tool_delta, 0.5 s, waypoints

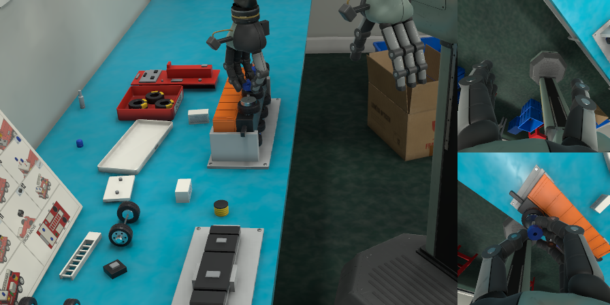R 2 630 1443, 0 100 0, -59 0 80, 22, tips 0 -18 144, 23 11 145, 0 21 147, -23 11 144. L 237 489 1163, 0 100 0, -49 0 87, 126, tips 0 76 145, 23 -74 147, 0 -74 147, -23 -74 147. Base. Camera 808, -3 49 87, 100 7 0

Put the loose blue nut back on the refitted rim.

R505498510500500500486t500507497i500500500m500485495r500500500 L501500500 B500500500
